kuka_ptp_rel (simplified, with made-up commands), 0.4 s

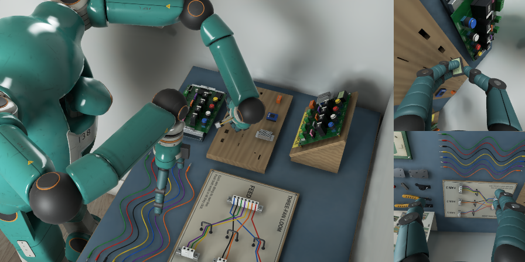R joints 93 66 -66 113 103 -95 -22, 401 -179 262, 0 0 -100, 0 100 0, 126, tips 0 -75 146, 12 74 147, -12 74 147. L joints 97 36 -117 70 98 -96 1, 468 310 75, -28 66 -70, -56 47 68, 11, tips 0 15 145, 12 -8 145, -12 -18 147. Torso joints 487. Base. Camera 654 -1151 1357, -14 72 -68, 97 24 5

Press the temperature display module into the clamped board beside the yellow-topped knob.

R: PTP_REL {A1 0.08, A2 0.06, A3 0.07, A4 0.09, A5 0.04, A6 -0.04, A7 0.07}
L: PTP_REL {A1 1.41, A2 3.69, A3 -0.99, A4 6.29, A5 -1.76, A6 1.96, A7 -13.67}
L: GRIP(0.0)
